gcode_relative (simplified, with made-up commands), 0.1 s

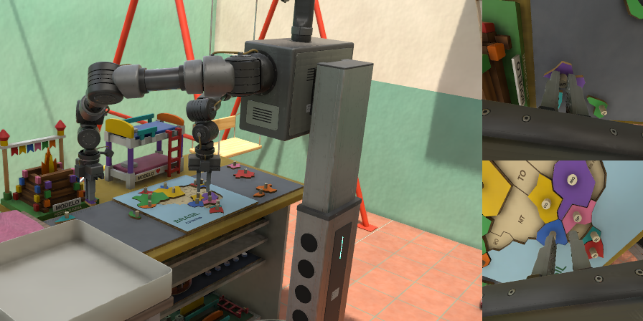R 346 85 77, 0 0 -100, -70 -72 1, 21. L 548 420 76, 0 0 -100, -99 17 0, 11. Base. Camera -889 1477 798, 58 -75 -31, -78 -63 7

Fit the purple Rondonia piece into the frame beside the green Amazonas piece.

T1 G91 G1 X-4.6 Y-13.0 Z1.3 A0.0 B-0.1 C0.3 S20.7
T2 G91 G1 X-5.5 Y-12.3 Z1.0 A-0.1 B0.1 C3.9 S0.2
